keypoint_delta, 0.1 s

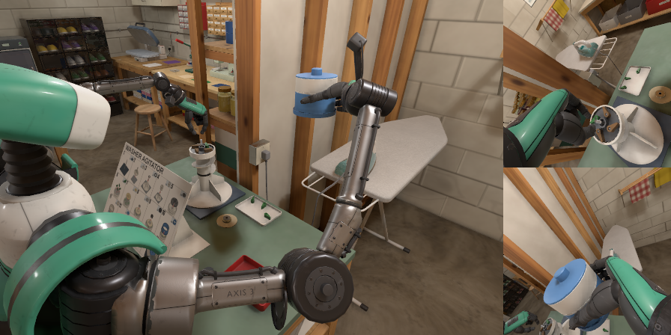R 172 215 726, -60 37 71, 76 1 64, 91, tips 14 -11 123, 20 96 126, 3 95 126, -13 93 122, -28 94 107. L -200 439 1030, -3 99 13, -96 1 -27, 4, tips 15 -33 124, 16 -61 125, 6 -43 74, -10 -40 66, -22 -39 59. Base. Camera 738, 0 50 87, 100 0 0

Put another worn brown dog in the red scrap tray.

R500499500511501510488501490t502535504i500480501m501488500r500497500l500501500 L492513479493498513503499512t500501500i500499500m500500500r500500501l501500500
